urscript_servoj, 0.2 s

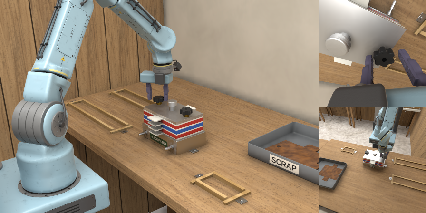R joints -32 32 -24 107 5 51 129, 530 118 139, 0 0 -100, -58 82 0, 47. Torso joints 522. Base. Camera -273 -1059 634, 52 78 -35, 82 -57 -5
servoj([-0.5570, 0.5647, -0.4253, 1.8739, 0.0848, 0.8940, 2.2469])
rq_move(88)
set_torso([0.522])
set_base([0.000, 0.000, 0.0000])

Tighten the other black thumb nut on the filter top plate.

servoj([-0.4989, 0.5626, -0.3417, 1.8534, 0.0236, 0.8870, 2.0170])
rq_move(80)
set_base([0.000, 0.000, 0.0001])
